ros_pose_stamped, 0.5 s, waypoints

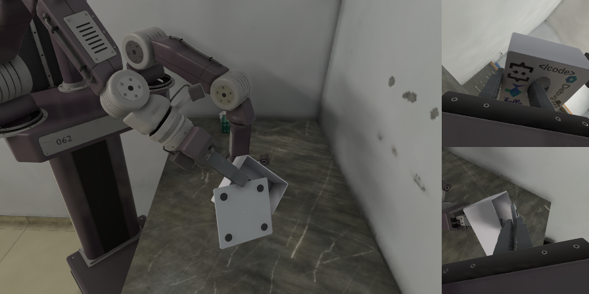R 542 89 244, 49 55 -68, 87 -24 43, 8. L 553 146 148, 77 -54 34, -62 -52 59, 44. Camera 847 -240 611, -62 57 -55, 68 74 0
right_pose: {position: {x: 0.5416, y: 0.0892, z: 0.2443}, orientation: {x: -0.678, y: -0.615, z: -0.400, w: 0.044}}
right_gripper: {position: 0.0078}
left_pose: {position: {x: 0.5528, y: 0.1464, z: 0.1482}, orientation: {x: 0.576, y: 0.022, z: 0.653, w: 0.491}}
left_gripper: {position: 0.0444}

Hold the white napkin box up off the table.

right_pose: {position: {x: 0.5428, y: 0.0875, z: 0.2401}, orientation: {x: -0.678, y: -0.615, z: -0.399, w: 0.046}}
right_gripper: {position: 0.0228}
left_pose: {position: {x: 0.5529, y: 0.1467, z: 0.1493}, orientation: {x: 0.576, y: 0.023, z: 0.653, w: 0.491}}
left_gripper: {position: 0.0300}
